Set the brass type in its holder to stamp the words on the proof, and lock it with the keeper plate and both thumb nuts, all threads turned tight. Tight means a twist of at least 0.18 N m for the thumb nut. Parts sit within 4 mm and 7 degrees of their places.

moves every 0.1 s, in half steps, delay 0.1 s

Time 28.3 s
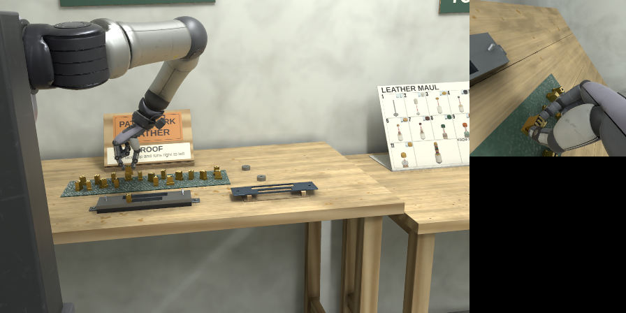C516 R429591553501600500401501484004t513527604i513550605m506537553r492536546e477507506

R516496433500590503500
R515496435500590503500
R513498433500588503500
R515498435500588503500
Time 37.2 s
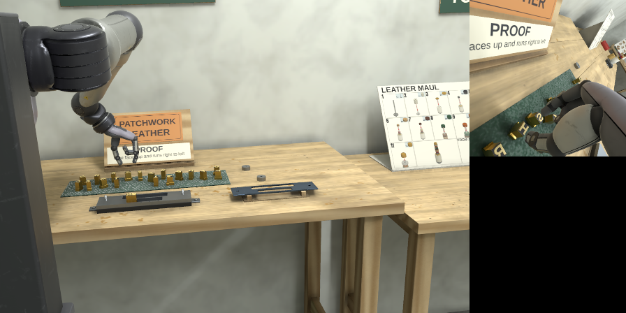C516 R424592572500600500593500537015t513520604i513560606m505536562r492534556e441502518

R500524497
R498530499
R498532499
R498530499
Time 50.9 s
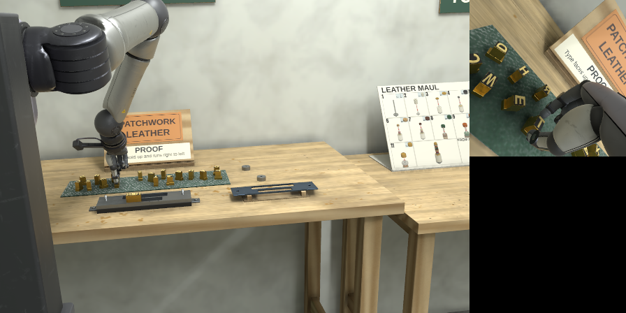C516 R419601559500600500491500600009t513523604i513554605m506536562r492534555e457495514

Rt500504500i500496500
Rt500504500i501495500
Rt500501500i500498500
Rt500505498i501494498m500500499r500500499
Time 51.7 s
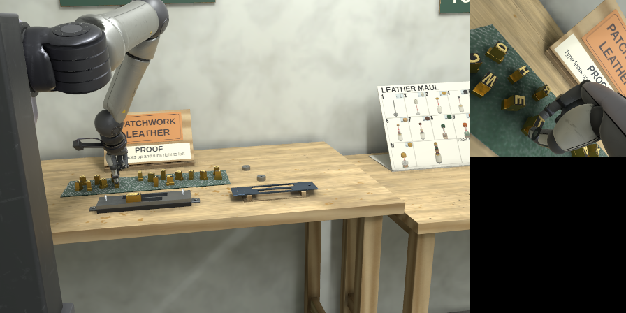C516 R419601559500600500491500600004t513526604i514550605m506536560r492534553e457495514

Rt501511497r500500498
Rm500500497r500500498
hold
Ri502489497m500500497r500500498
hold
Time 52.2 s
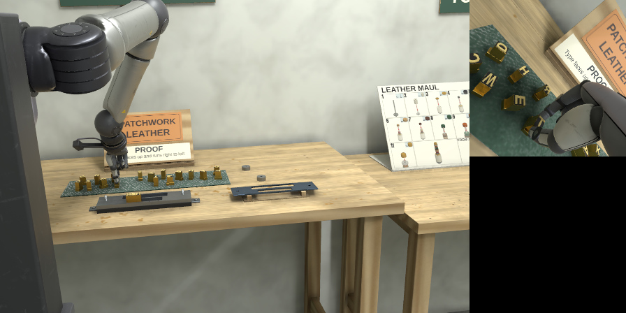C516 R419601559500600500491500600004t513526604i513550605m506537556r492534550e457495514

hold
R498496499m500501498r500501498
R498482499
R498466499
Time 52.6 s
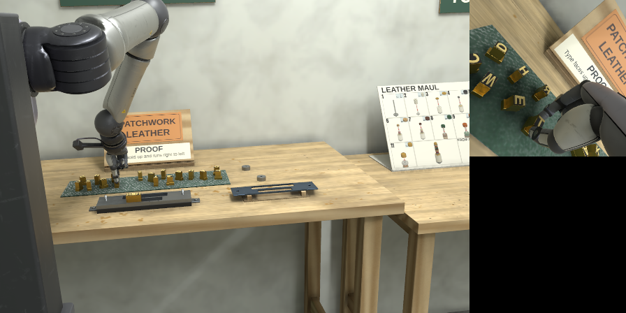C516 R419601559500600500491500600005t513526604i514550606m506537553r492535548e457495514

R498450499
R501446496r500501499
R512454479
R526466459
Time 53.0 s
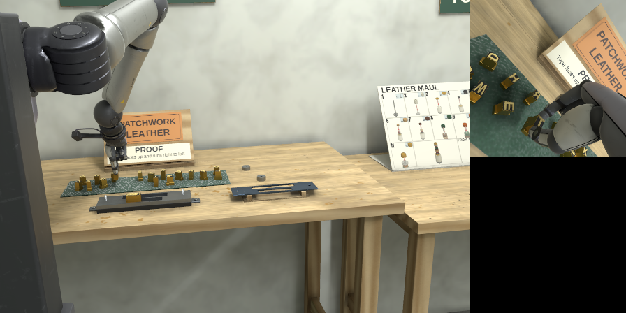C516 R419594559500600500491500600005t513526604i514550606m506538553r492536547e457489512

R547480430500498497500e570480465
R566488407500496497500e592490454
R576494389500494500500
R578496383500494500500
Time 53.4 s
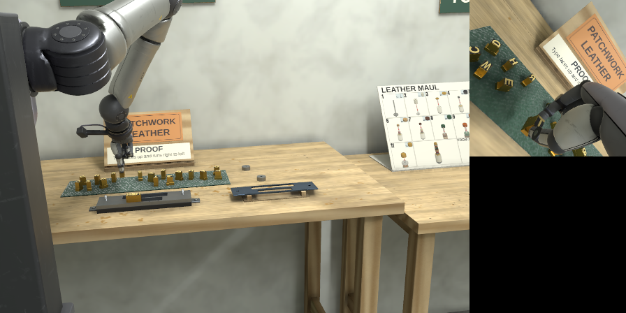C516 R427591548501600500490500599005t513526604i514550606m506538553r492536546e466485507

R577498380500494500500
R574500385500494500500
R564502400
R549504421
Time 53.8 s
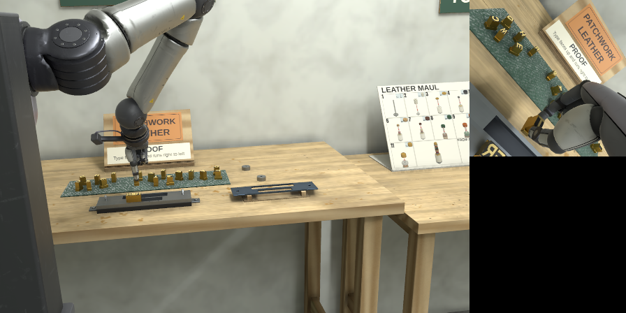C516 R440590530501600501486499599005t513526604i514550606m506538553r492536546e483485496

R529502449
R513502475
hold
hold
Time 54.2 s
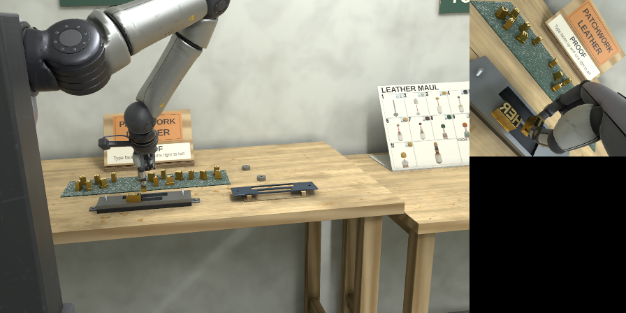C516 R445591522500600501486499599005t513526604i514550606m506538553r492536546e490486487

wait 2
Rt502511497
hold
R499498502500498500500
hold
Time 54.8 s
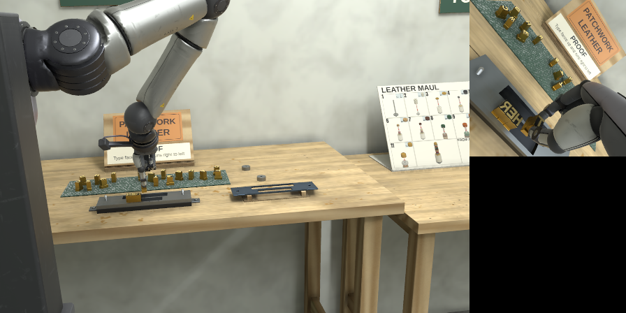C516 R445591522501600500486500599005t513526604i514550606m506538553r492536546e491486487

hold
hold
R498508496507502504500e525532482
R499516494518504507500
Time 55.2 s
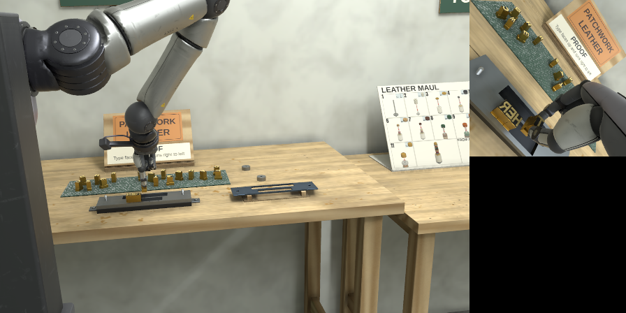C516 R445591522500600500485500599005t513526604i514550606m506538553r492536546e491486487

R499524492521504506500
R501526493517502504500
R500520497512500502500
R498516499
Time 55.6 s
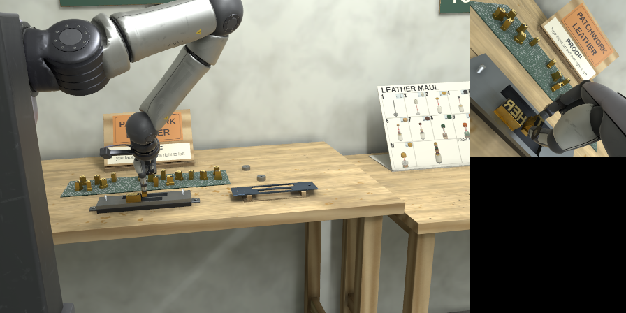C516 R445594521497600509487491599005t513526604i514550606m506538553r492536546e497495483

R497510500
R498508499
R498506496
hold
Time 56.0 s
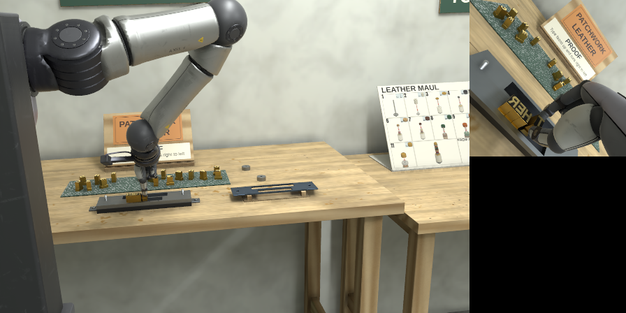C516 R445597521497599512487488598005t513526604i514550606m506538553r492536546e498499482

R497504497494500501500
R497504503488502498500
R496506505484500497500
R495506506481500498500
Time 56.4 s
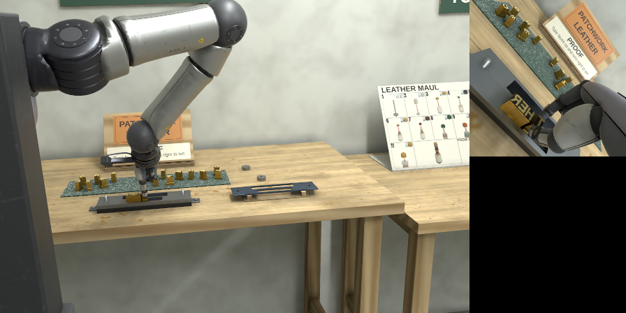C516 R445597521497599510487490599005t513527604i514550606m506538553r492536546e498499483

R492504504
R492502501
hold
hold
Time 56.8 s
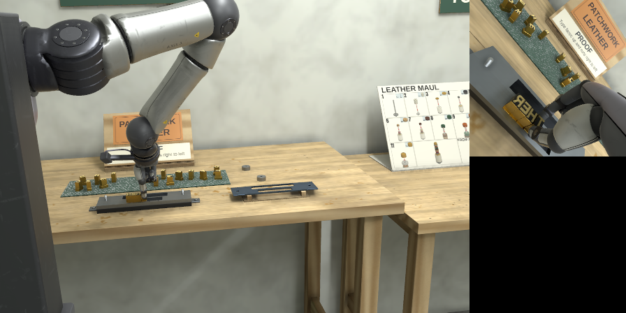C516 R445598521498600502487498599005t513527604i514550606m506538553r492536546e494496487

R497500500
hold
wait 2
Rt501505499i501494498
Rt501500500i500500501
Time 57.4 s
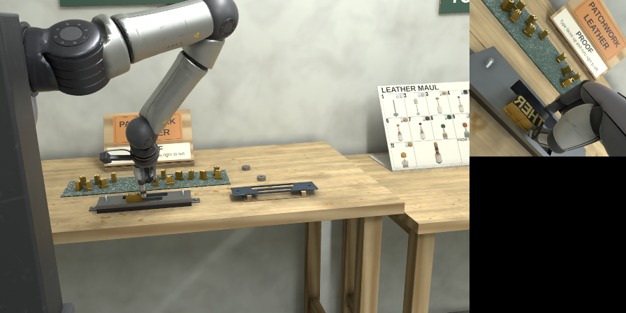C516 R445599521498600501487498599005t513526604i514550606m506538553r492536546e494496488

Rt500499500i500502500
Rt500498500i500503500
Rt500497500i500504499
Rt500494500i500507500m500500502r500499502
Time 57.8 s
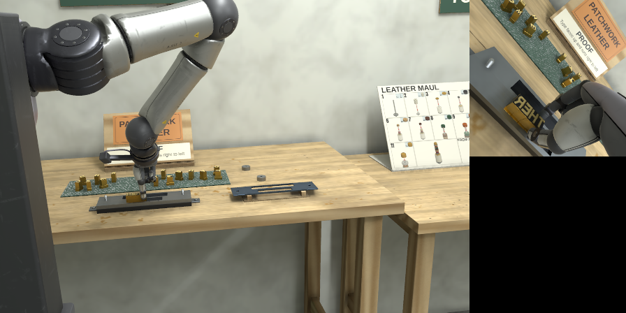C516 R444599521498600501487498599008t513524605i514553606m506538553r492536546e494496488

Rt500496500i499506500m500499506r500498505
Rm500498506r500498505
Rm500499506r500499505
Rm499500504r500500504
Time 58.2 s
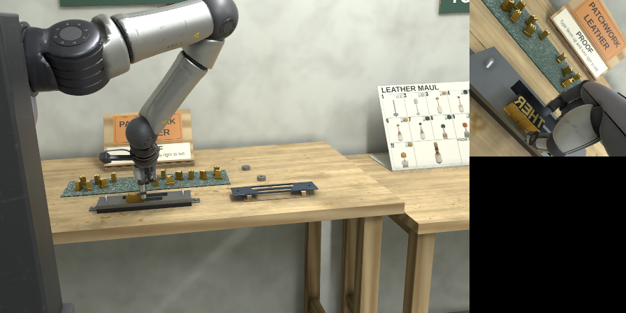C516 R444599521498600501487498599015t513520605i513559606m506536558r492534551e494496488

Rr500500503
Rr500500502
Rm500501501
hold
R498496499m500500501
R498492499
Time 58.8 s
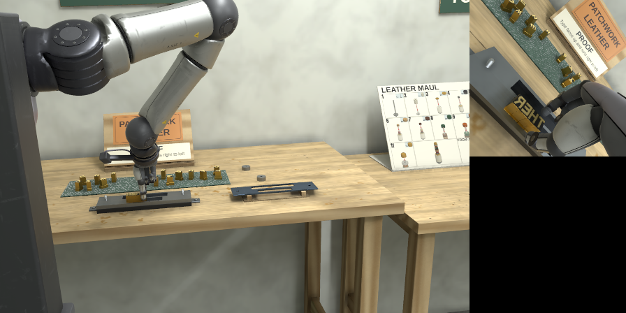C516 R444599521498600501487498599016t513520605i513560606m505537562r492534555e494496487

R498486499
R498476499
R497474500
R497478500
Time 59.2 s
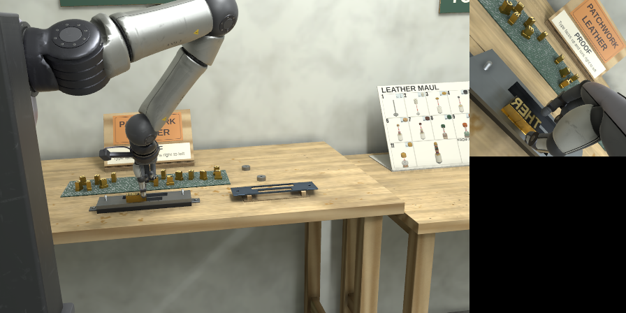C516 R444596521498600502487498599016t513520605i513560606m505536562r492534555e494494487

R504482511500496500500e499480492
R518482528498490499500e497474487
R537484556498480499500
R557488582500470497500
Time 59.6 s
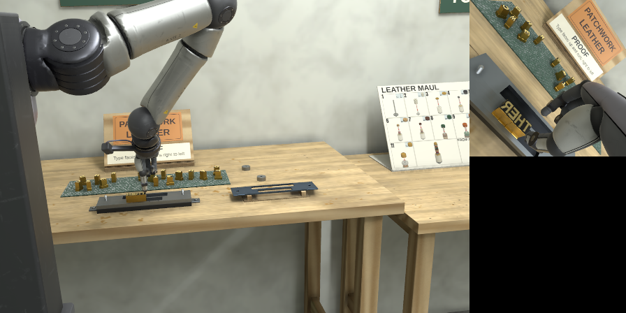C516 R446593524498600501484499599016t513520605i513560606m505536562r492534555e493490486

R572492605500462497500
R580496614500456497500
R583498620500454497500
R584498618498454499500
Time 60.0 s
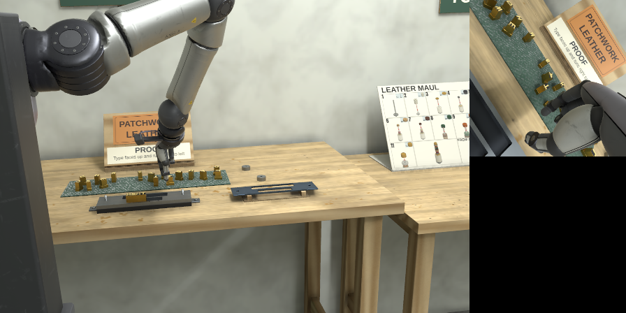C516 R457592540499600501463499593016t513520605i513560606m505536562r492534555e493487485

R584498618498454499500
R586498616500456497500
R579498606501460498500
R567500588501468498500
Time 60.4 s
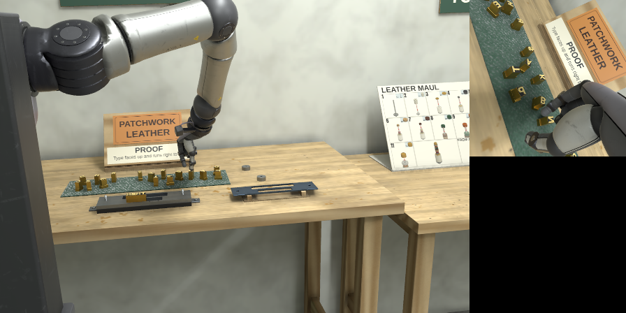C516 R470593560500600500441500581016t513520605i513560606m505536562r492534555e494496488

R547500562500476500500
hold
hold
hold
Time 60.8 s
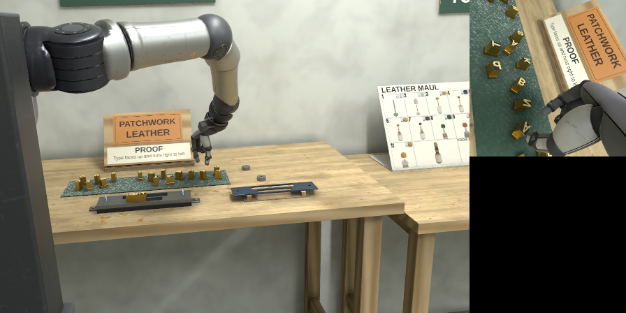C516 R478593569500600499431501572016t513520605i513560606m505536562r492534555e491506494

hold
R498498499
hold
R498504499
R498512499503498500500
R497522497
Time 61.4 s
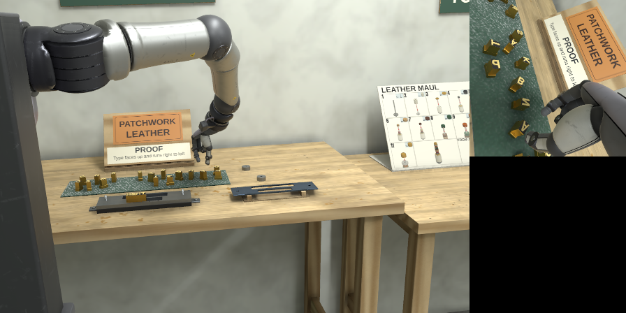C516 R478593570500600500431500572016t513520605i513560606m505536562r492534555e490506495

R497528497
R498530499
R498528499
R497524500
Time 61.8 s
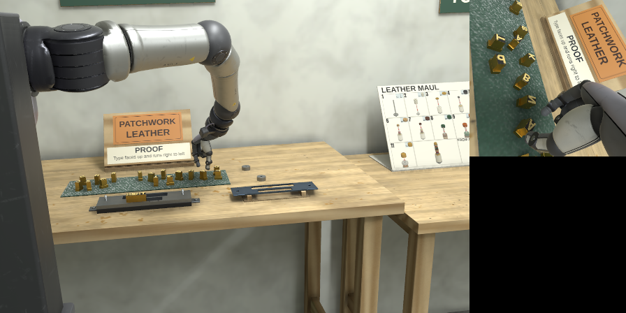C516 R478597570500600501430500571016t513520605i513560606m505536562r492534555e490509495

R498518499
R498510499
hold
hold
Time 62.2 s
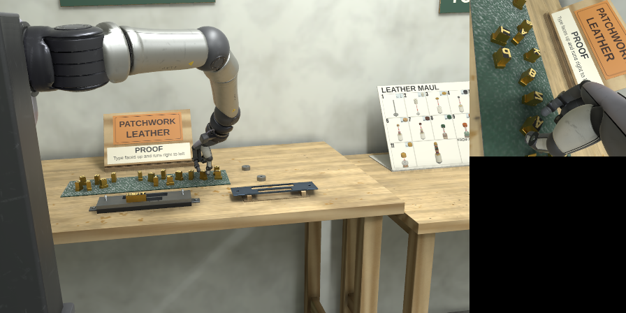C516 R478601570500600501430500571016t513520605i513560606m505536562r492534555e489512496

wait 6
Rt500505500i500493500
hold
Rt499505500i500493500
Rt500504500i501492500
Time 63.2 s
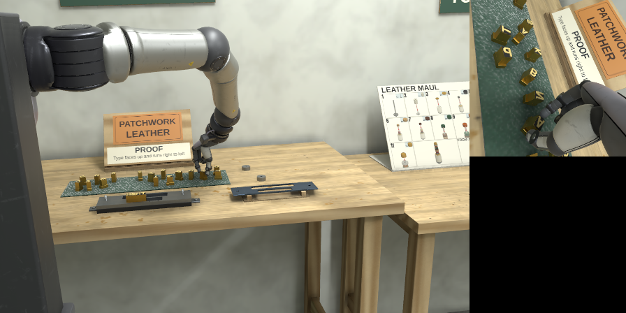C516 R478601570500600501430500571010t513523605i513555606m505536562r492534555e489512496

Rt500504500i501493500
Rt500501500i501496499
Rt500505498i501493497m500500499
Rt501510497i502490496m500500498r500500498
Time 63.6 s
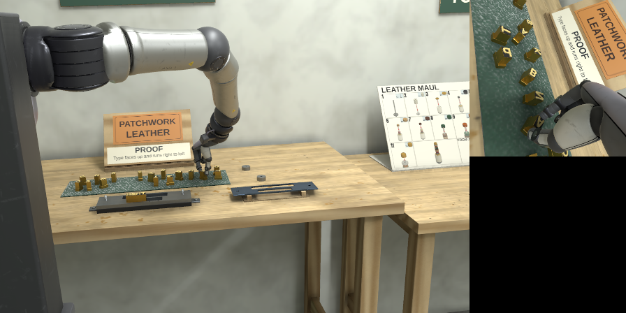C516 R478601570500600501430499571006t513525605i513550607m505536562r492534555e489512496

Rt501513496i501488496m500500497
Ri501489496r500500497
Rt501513496m500500497
Rr500500498
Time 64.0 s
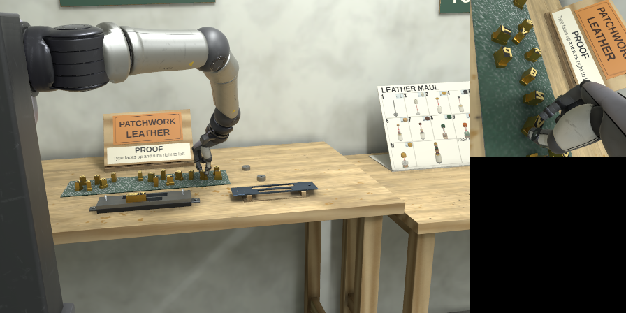C516 R478601570500600501430500571005t513525604i513549606m505536560r492534553e489512496

Rt501512497m500500497r500500498
hold
Rm500500497r500500498
hold
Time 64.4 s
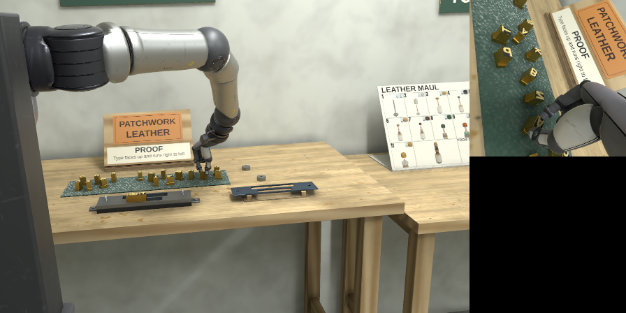C516 R478601570500600501430500571005t513526605i513549606m505537556r492534550e489512496

Rt502512496m500500498r500501498
hold
R500488497m500501498
R500472497
R498456496i502488496r500501499
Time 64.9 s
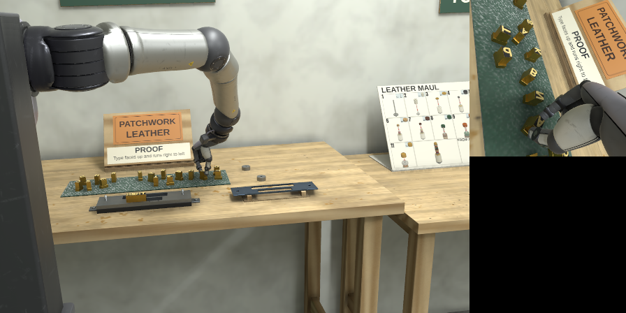C516 R478601570500600501430500571005t513526604i513549606m505537554r492535548e489512496

R497446497
R494450492500490500500
R488458483500476500500
R480472468500454500500
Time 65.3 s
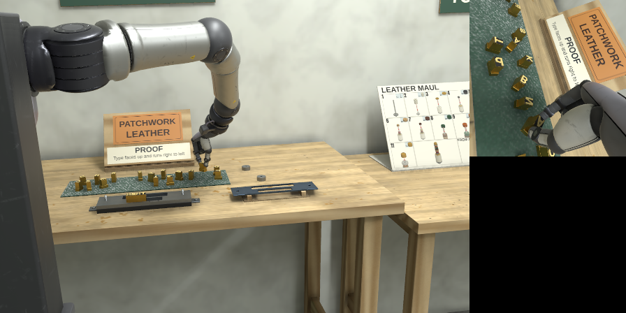C516 R478594569500600501429499571005t513526604i513549606m505538553r492536547e491507494

R471484453498432499500
R462492443500414500500
R457496436500406500500
R456498433500402500500
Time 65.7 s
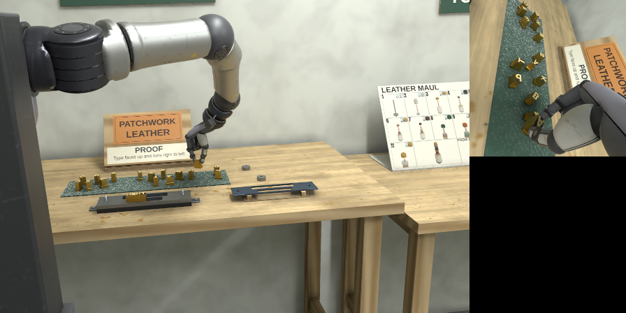C516 R474591563500600501411500545005t513526604i513549606m505538553r492536547e491506493

R455496432499400502500
R456498431499400502500
R456498433499400502500
R456498433500402500500
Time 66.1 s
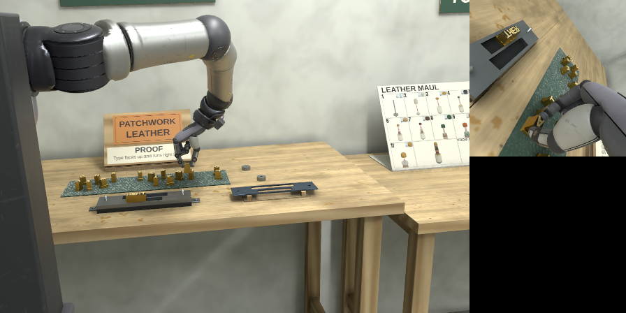C516 R467590553499600501400500492005t513526604i513549606m505538553r492536547e489506496

R456498433500402500500
R456496431500402500500
R458498432498400499500
R458498432498400499500
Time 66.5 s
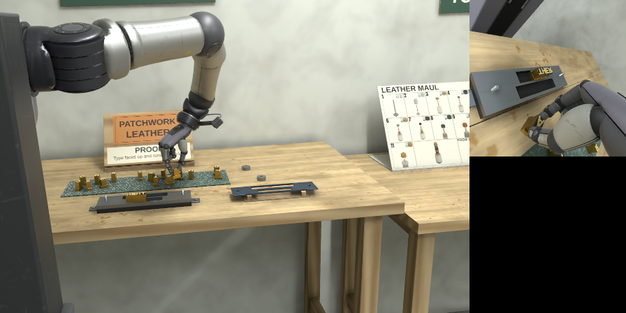C516 R461591542499600501420500441005t513526604i513549606m505538553r492536547e486504499

R456498433498402499500
R456498433499402502500
R456496433499402502500
R461498437500410500500
